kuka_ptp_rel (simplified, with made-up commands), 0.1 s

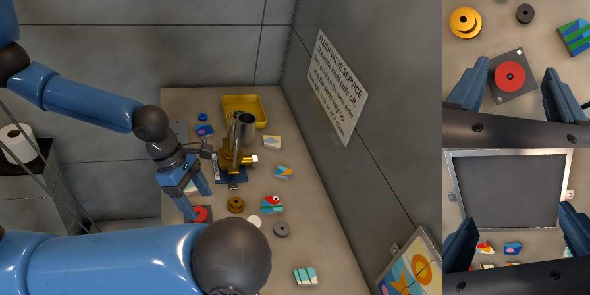R joints 24 -11 125 0 -114 -24, 327 -324 198, 0 0 -100, 0 100 0, 94. L joints -32 -14 99 5 -55 169, 382 4 70, 38 -33 -87, -66 -75 0, 63. Torso joints 827. Base. Camera 253 -473 722, 25 68 -69, 96 -29 6

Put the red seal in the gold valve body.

L: PTP_REL {A1 0.19, A2 0.33, A3 -1.20, A4 0.18, A5 0.85, A6 -0.34}
